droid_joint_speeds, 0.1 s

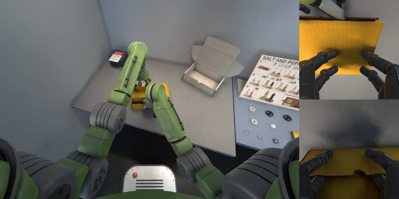R joints -27 -18 56 75 132 119 73, 493 -24 51, 31 1 -95, -3 100 0, 60, tips 18 -38 146, 18 38 147, -18 37 147, -18 -38 146. L joints -16 15 68 23 49 -133 -23, 580 52 121, 0 0 -100, -3 100 0, 44, tips 18 30 146, 18 -30 146, -18 -31 147, -18 31 147. Torso joints 689. Base. Head 0 57. Camera 103 0 723, 54 0 -84, 0 -100 0

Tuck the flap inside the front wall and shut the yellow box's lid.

[-0.01, -0.05, 0.16, 0.01, -0.11, 0.22, -0.15, 0.52, 0.000, 0.000, 0.000, 0.000, 0.000, 0.000, 0.000, 0.000, 0.000, 0.000, 0.000, 0.000, 0.00, -0.01, 0.01, 0.00, 0.00, 0.00, 0.00, 0.64, 0.000, 0.000, 0.000, 0.000, 0.000, 0.000, 0.000, 0.000, 0.000, 0.000, 0.000, 0.000, 0.000, 0.000, 0.000, 0.00, 0.00, 0.00]
